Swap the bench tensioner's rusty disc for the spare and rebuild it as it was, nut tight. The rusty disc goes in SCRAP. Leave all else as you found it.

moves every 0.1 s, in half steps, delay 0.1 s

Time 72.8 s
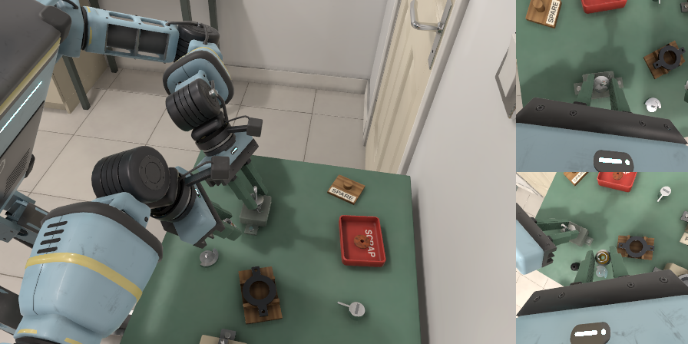C547 R490636351551582526546500411028e442598262 L501651376550582472451500413028e464623466

L500500500500500500516
hold
hold
hold
hold
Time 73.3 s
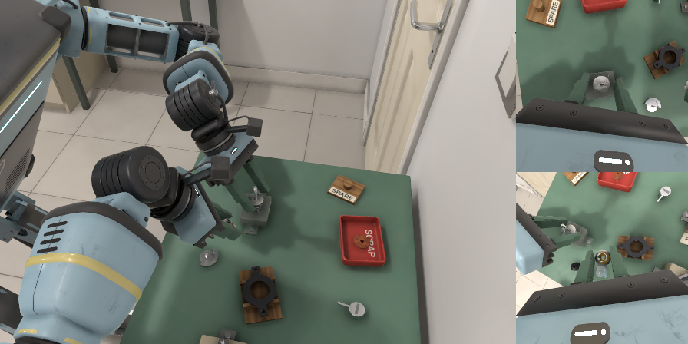C547 R490636351551582526546500411028e442598262 L501651376550582472451500413044e464623466

L495494503
L485484507
L475470515
L466458525
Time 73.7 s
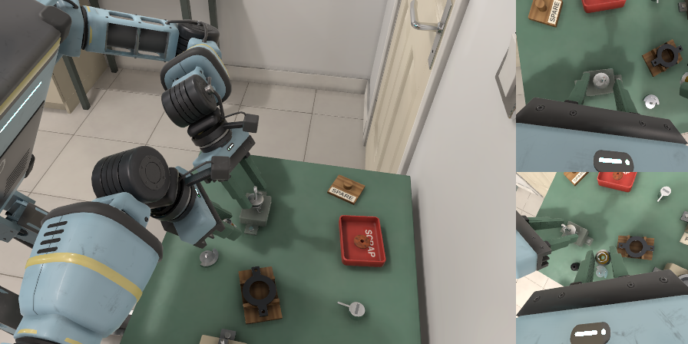C547 R490636351551582526546500411028e442598262 L499648377550582472450500413044e464622467

R501500506 L476452544500494500500
R505500515 L495454564500486502500
R512498530 L512458581500480502500
R519498543 L526462589500478500500
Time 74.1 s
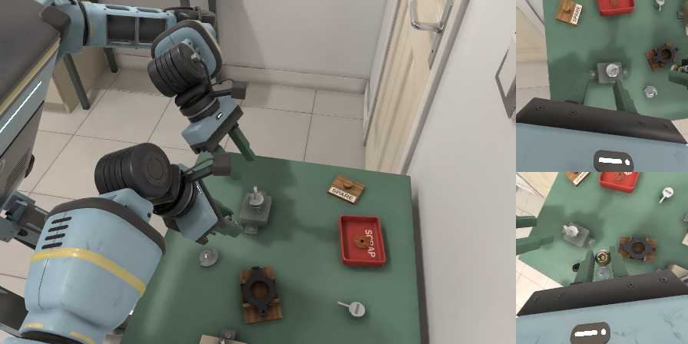C547 R491636353551582526546500411028e443598264 L495638389552582475457500410044e463617474

R523498554 L531464592500476500500
R524498560 L533466591500476500500
R525498564 L533466591502476500500
R526498566e529494562 L531466592502476500500
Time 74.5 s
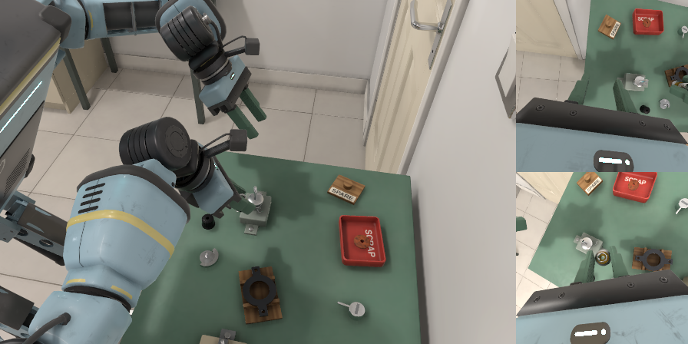C547 R496636366551582526546500411028e450598275 L502630409556582485473500404044e457612487

R522500559e524492556 L530466588500478500500
R518504547 L526470580500478500500
R512512530 L521476563500482500500
R506516511 L517482543500488500500
